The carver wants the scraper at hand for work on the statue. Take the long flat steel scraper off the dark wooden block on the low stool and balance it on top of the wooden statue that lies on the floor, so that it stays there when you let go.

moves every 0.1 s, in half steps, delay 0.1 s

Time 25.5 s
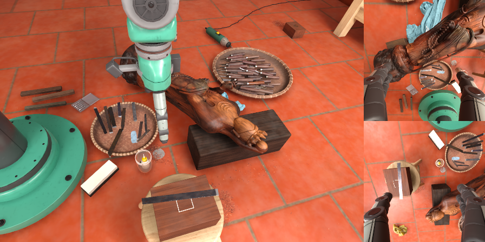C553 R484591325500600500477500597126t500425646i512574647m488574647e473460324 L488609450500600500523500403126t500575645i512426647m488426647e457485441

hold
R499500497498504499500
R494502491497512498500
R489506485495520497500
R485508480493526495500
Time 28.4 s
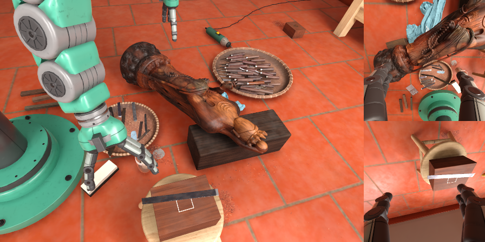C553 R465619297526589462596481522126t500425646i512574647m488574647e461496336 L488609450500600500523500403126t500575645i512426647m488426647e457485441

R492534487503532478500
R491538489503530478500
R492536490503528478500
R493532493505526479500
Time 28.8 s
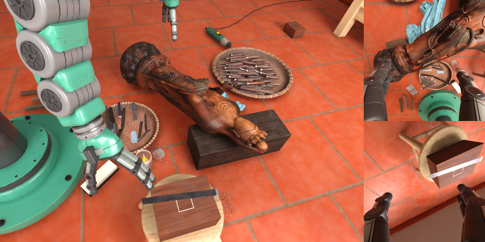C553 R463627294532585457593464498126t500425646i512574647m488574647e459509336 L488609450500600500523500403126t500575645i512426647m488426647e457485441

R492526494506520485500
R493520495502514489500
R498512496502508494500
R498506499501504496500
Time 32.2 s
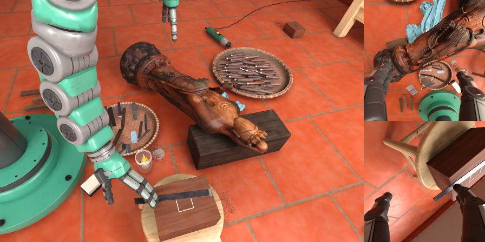C553 R467646293539582457586451485126t500425645i512562651m488574647e456528332 L488609450500600500523500403126t500575645i512426647m488426647e457485441

R525472485518496464500i500513497
R523480487519494462500i500520495
R518488488516494462500i500519494
R515492493513494470500
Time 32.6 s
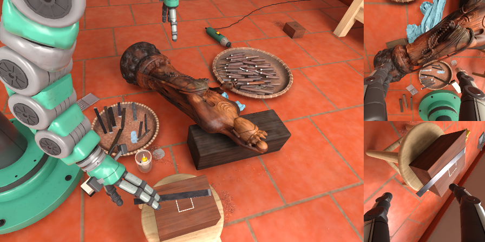C553 R471640290559574468573434481126t500425646i512563651m488574647e453530321 L488609450500600500523500403126t500575645i512426647m488426647e457485441

R509496497509496480500
R504498498505498489500
R500500500502500494500
hold
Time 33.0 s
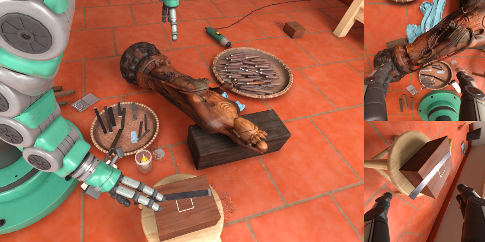C553 R474639289570567474563425478126t500425645i512574647m488574647e450535313 L488609450500600500523500403126t500575645i512426647m488426647e457485441

hold
hold
Rt500497498i500497500m500498500
Rt500504501i500483505m500485504
Ri500483505m500483505
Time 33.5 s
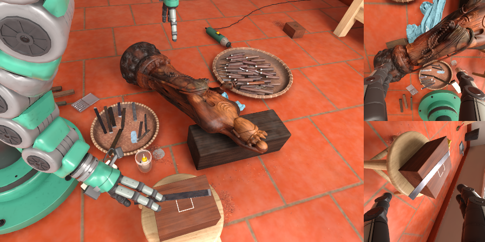C553 R474639289571566474562425478126t500424645i512572647m488572647e450536313 L488609450500600500523500403126t500575645i512426647m488426647e457485441

Rt500507502i500482504m500482504
Rt500505502i500482503m500482503
Rt500505501i500482502m500482502
Rt500505501i500482501m500482501
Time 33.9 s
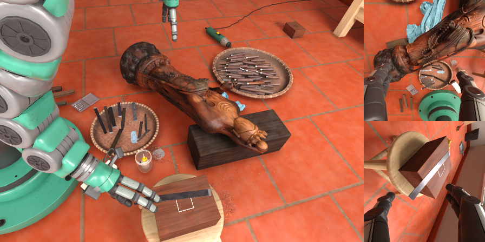C553 R474639289571566474562425478102t500431647i512550652m488550652e450536313 L488609450500600500523500403126t500575645i512426647m488426647e457485441

Ri500482500m500482500
Rt500505501i500482499m500482499
Rt500506500i500483498m500483498
Rt500507500i500483497m500483497
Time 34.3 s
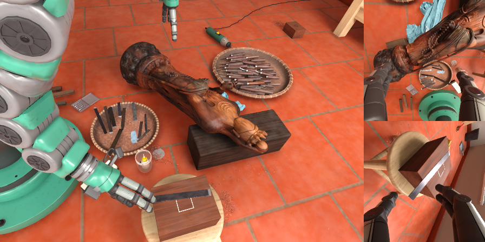C553 R474639289571566474562425478075t500436648i512528652m488529652e450536313 L488609450500600500523500403126t500575645i512426647m488426647e457485441

Rt500507500i500483496m500483496
Rt500505500i500489497m500490497
R502502501t500506500i500491497m500490497
R504502501t500505499i500494497m500490496
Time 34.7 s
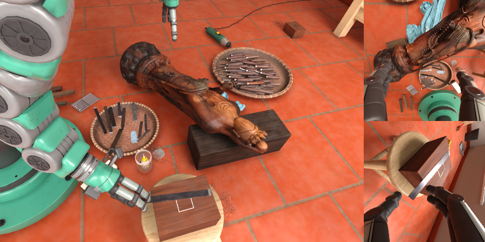C553 R474639289571566474562425478050t500444648i512511649m488512648e450536313 L488609450500600500523500403126t500575645i512426647m488426647e457485441

Rt500505499m500490496
R504500501t500505499i500496498m500490496
R504502501t500506499i500497497m500491495
R504502501t500506499i500497498m500493496
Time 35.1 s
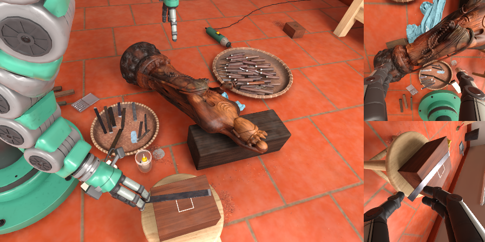C553 R475640290571566474562425478035t500451647i512505646m488501644e450536313 L488609450500600500523500403126t500575645i512426647m488426647e457485441

R504502501t500506499i500497498m500495497
Rt500504499i500497498m500496497
R503502502m500497497
R503502502
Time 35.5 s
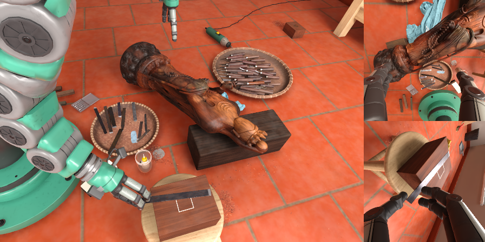C553 R476640290571566474562425478023t500457646i512502643m488494640e450536313 L488609450500600500523500403126t500575645i512426647m488426647e457485441

R504502501m500498497
R503500499m500498497
R503500499
Rm500498497
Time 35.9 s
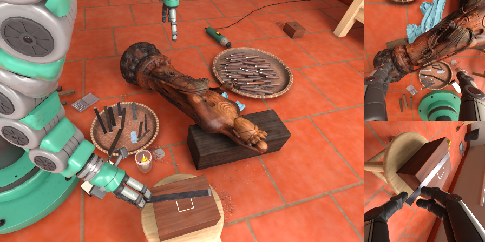C553 R477640290571566474562425478021t500458646i512501642m488491636e451536313 L488609450500600500523500403126t500575645i512426647m488426647e457485441

R503502502m500498497
R503502502m500498497
R504502501m500498497
Rm500498497
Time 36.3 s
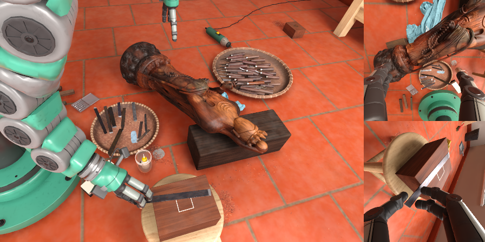C553 R477640290571566474562425478020t500458646i512501642m488489633e451536314 L488609450500600500523500403126t500575645i512426647m488426647e457485441

R503500499m500499497
R502500501m500499497
R502502501m500499497
R502502501m500499497
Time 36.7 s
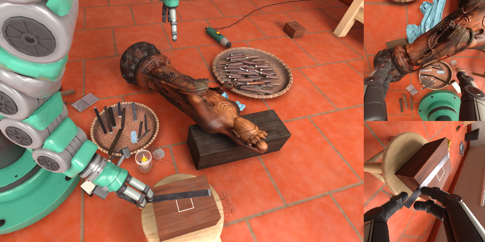C553 R478640290571566474562425478019t500458645i512501642m488487629e451536313 L488609450500600500523500403126t500575645i512426647m488426647e457485441

R503500499m500498497
R504500501m500499497
Rm500499497
Rm500499497
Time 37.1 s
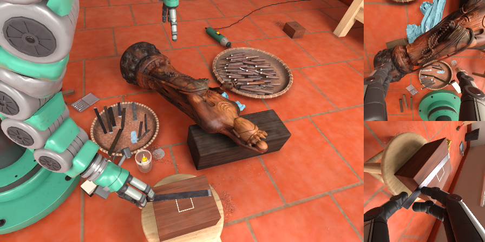C553 R478641290571566474562425478018t500458645i512501642m488486625e451536313 L488609450500600500523500403126t500575645i512426647m488426647e457485441

R502500501
Rt500501499
Rt500503499
R501500498t500504499
hold
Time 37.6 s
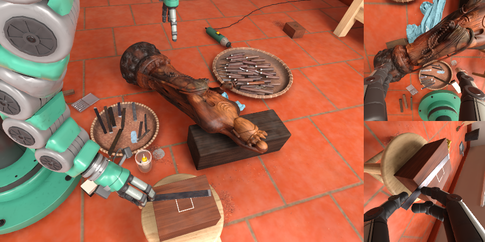C553 R479641290571566474562425478016t500459645i512501642m488485623e452536314 L488609450500600500523500403126t500575645i512426647m488426647e457485441

R502502501t500502499
hold
Rt500501499
Rt500501499i500500499
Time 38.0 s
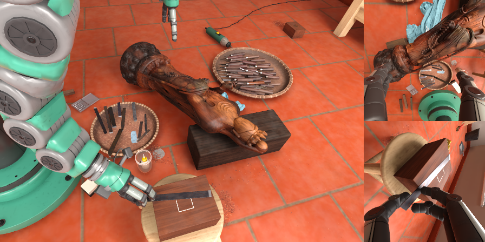C553 R479641290571566474562425478013t500463643i512501642m488485623e452536313 L488609450500600500523500403126t500575645i512426647m488426647e457485441

hold
Rt500501499
Rt500501499m500500501
Rt500501499
Rt500502499
Rt500502499
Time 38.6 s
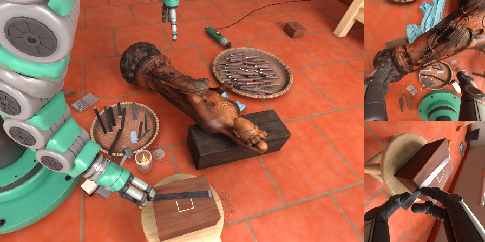C553 R479641290571566474562425478011t500464642i512501641m488485623e452536313 L488609450500600500523500403126t500575645i512426647m488426647e457485441

Rt500502499m500499500
Rt500502499
Rt500502499m500499499
Rm500500499
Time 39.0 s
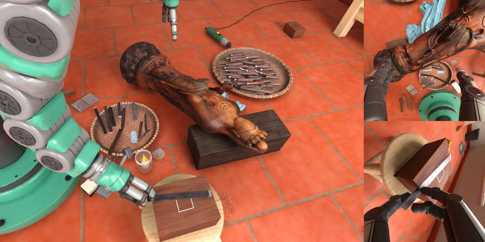C553 R479641290571566474562425478008t500467641i512501641m488484623e452536313 L488609450500600500523500403126t500575645i512426647m488426647e457485441

Rm500500498
hold
Rm500501499
Rm500501501
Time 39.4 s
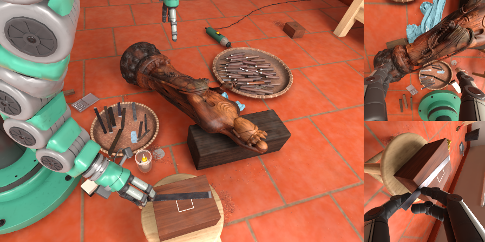C553 R479641290571566474562425478008t500468640i512501641m488485622e452536313 L488609450500600500523500403126t500575645i512426647m488426647e457485441

hold
Rm500500501
R500496500
R500494500502502501500
R501496503502504501500
R499498504500508500500
R498500506500510500500
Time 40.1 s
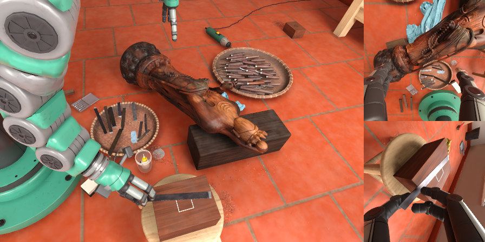C553 R479640291570566474562425476008t500468640i512501641m488485622e452535314 L488609450500600500523500403126t500575645i512426647m488426647e457485441

R498502506500508500500
hold
R500502500500502500500
hold
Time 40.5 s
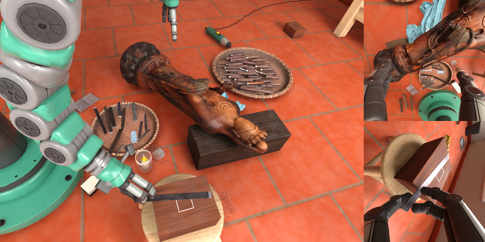C553 R479640292569566470560425473008t500468640i512501641m488485622e452535319 L488609450500600500523500403126t500575645i512426647m488426647e457485441

hold
Rt500495500
Rt500512498
Rt500507501
Rt500510499
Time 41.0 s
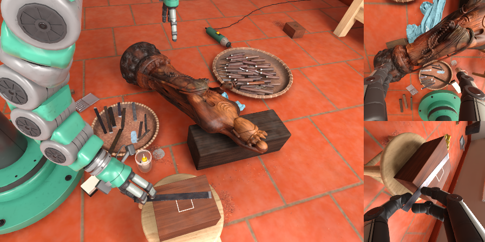C553 R479640291569566470560425473004t500472640i512501641m488485622e452535319 L488609450500600500523500403126t500575645i512426647m488426647e457485441

Rt500510499
Rt500512497
Rt500512497
Rt500512497i500499500m500497500
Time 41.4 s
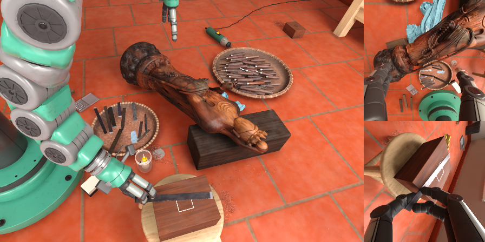C553 R479640291569566470560425473000t500479640i512502642m488487623e452535319 L488609450500600500523500403126t500575645i512426647m488426647e457485441

Rt500512496i500498500m500495499
Rt500512496i500496499m500495499
Rt500512496i500494498m500496499
Rt500512496i500493497
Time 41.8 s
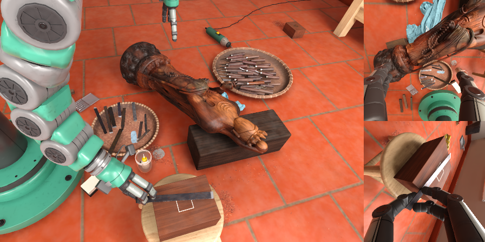C553 R479640291569566470560425473000t500480641i512502643m488487625e452535319 L488609450500600500523500403126t500575645i512426647m488426647e457485441

hold
R500498500
R500488500
R500476500
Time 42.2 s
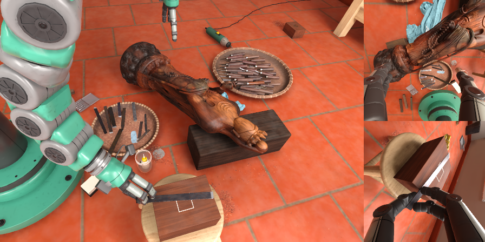C553 R479640291569566470560425473000t500480642i512500642m488487625e452535319 L488609450500600500523500403126t500575645i512426647m488426647e457485441

R501464503
R502452508
R507444524500498500500
R511442544499496502500
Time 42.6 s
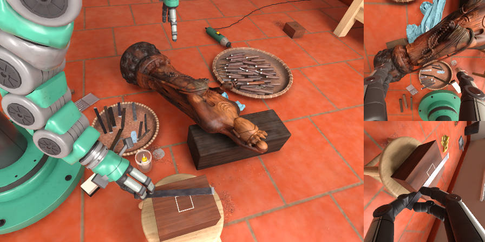C553 R479632293569566470560425473000t500480642i512500642m488487625e453529322 L488609450500600500523500403126t500575645i512426647m488426647e457485441

R511454566499494502500
R517464582501490503500
R521476594501486506500
R522484602501482506500
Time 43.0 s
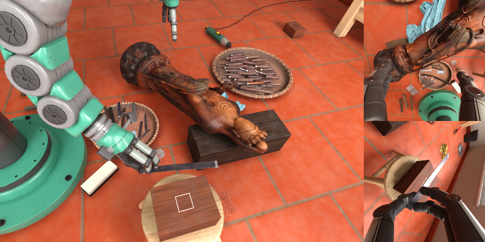C553 R482622309569568476564427478000t500480642i512500642m488487625e452516342 L488609450500600500523500403126t500575645i512426647m488426647e457485441

R522492607500478507500
R524496603502476508500
R522498602503472509500
R519502603503472509500
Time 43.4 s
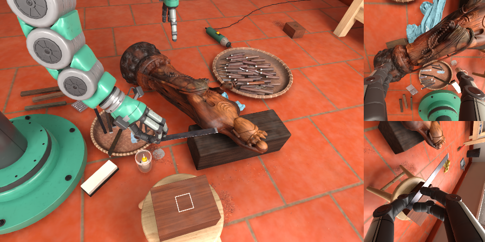C553 R486621329568572486570430487000t500480642i512500642m488487625e450512352 L488609450500600500523500403126t500575645i512426647m488426647e457485441

R520506601502470511500
R521508604502470511500
R525508605503470509500
R522512602503472509500
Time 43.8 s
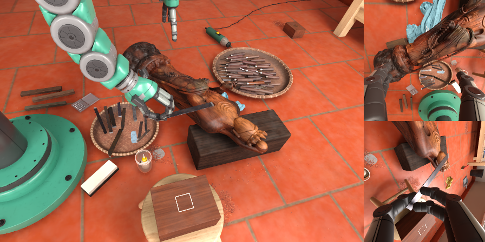C553 R491623351565576500576435501000t500480642i512500642m488487625e450507359 L488609450500600500523500403126t500575645i512426647m488426647e457485441

R524516599503474509500
R525518602503476509500
R525522602502478508500
R524524599503482507500
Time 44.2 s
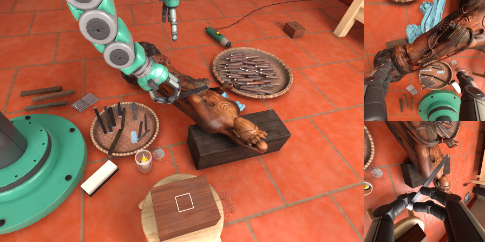C553 R495626372559580512579440514000t500480642i512500642m488487625e452507363 L488609450500600500523500403126t500575645i512426647m488426647e457485441

R524526589502488504500
R524524582503492502500
R519526564
R515524549502498501500
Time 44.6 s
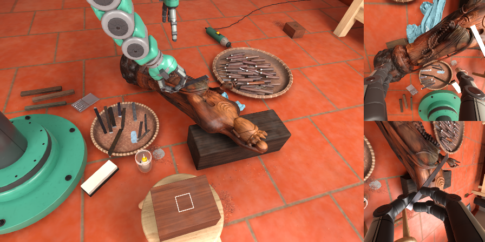C553 R500631391555582517579442520000t500480642i512500642m488487625e453512369 L488609450500600500523500403126t500575645i512426647m488426647e457485441

R511518534500498500500
R509510523
R502508511
hold
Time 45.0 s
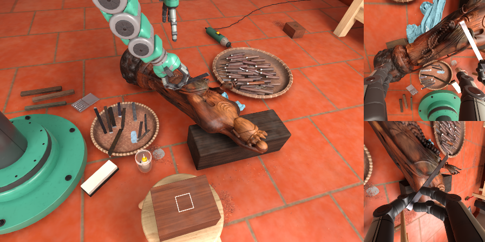C553 R502635397555582518579443521000t500480642i512500642m488487625e452516374 L488609450500600500523500403126t500575645i512426647m488426647e457485441

R502502501
hold
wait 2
R503506502
R508514506501500498500
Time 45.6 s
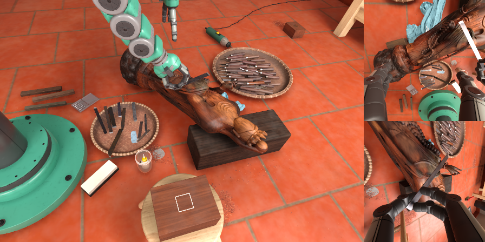C553 R502635398555582518579443521000t500480642i512500642m488487625e452518374 L488609450500600500523500403126t500575645i512426647m488426647e457485441

R513522509
R516524509501502496500
R513522506
R507520505
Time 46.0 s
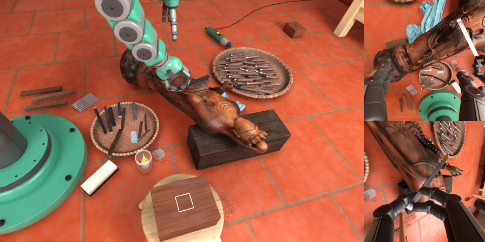C553 R505640399556581517578441520000t500480642i512500642m488487625e451524375 L488609450500600500523500403126t500575645i512426647m488426647e457485441

R503516502501500498500
R501512503
R500508500501500498500
R499506502
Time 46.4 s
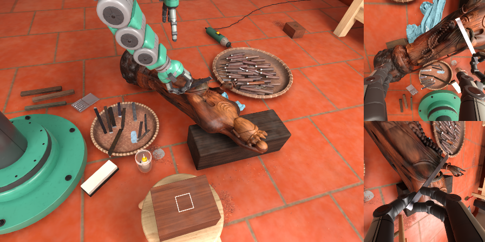C553 R506643400557580518578441520000t500480642i512500642m488487625e451527374 L488609450500600500523500403126t500575645i512426647m488426647e457485441

hold
hold
hold
Rt500489502i500502500m500499500
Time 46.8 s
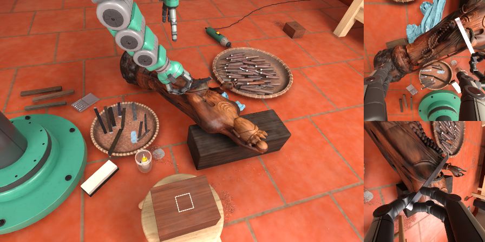C553 R506643400557580518578440519000t500480642i512500642m488487625e450528374 L488609450500600500523500403126t500575645i512426647m488426647e457485441

Rt500487502i500503500
Rt500487501i500504499
Rt500486501i500501500m500501500
Rt500486501
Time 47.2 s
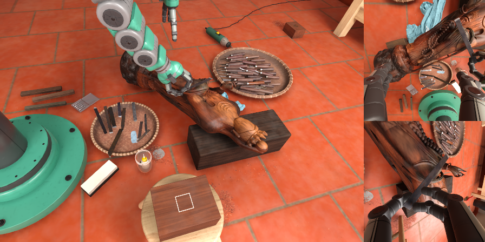C553 R506643400557580518578440519010t500467644i512502641m488486625e450528374 L488609450500600500523500403126t500575645i512426647m488426647e457485441

Rt500489502i500499501
Rt500493501i500499500
Rt500495501i500499500
Rt500493502
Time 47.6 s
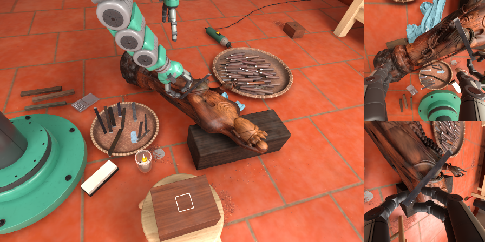C553 R506643400557580518578440519023t500454646i512502642m488487625e450528374 L488609450500600500523500403126t500575645i512426647m488426647e457485441

Rt500493502
Rt500494502
Rt500494501
R498500499t500502500i500520505m500521514
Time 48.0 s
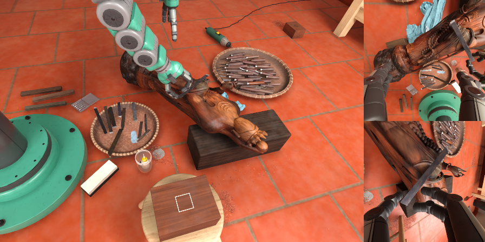C553 R506643400557580518578440519031t500446648i512501642m488487625e450528374 L488609450500600500523500403126t500575645i512426647m488426647e457485441

R488490492t500503498i500546505m500553521
R478478483t500501497i500546504m500561518
R469462471t500493498i500535502m500548509
R458448466t500487499i500528499m500532501
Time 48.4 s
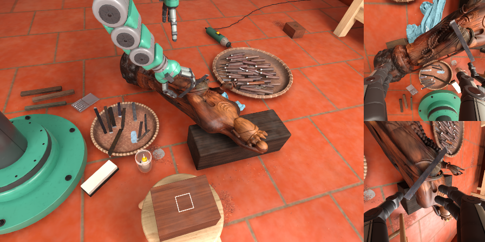C553 R503640398558580518577440519075t500447646i512541648m488537647e451525373 L488609450500600500523500403126t500575645i512426647m488426647e457485441

R454430464t500486500i500523499m500525500
R451424462t500486500i500517499m500519500
R459424465t500492500i500511499m500511500
R467434470t500495500i500508499m500508499
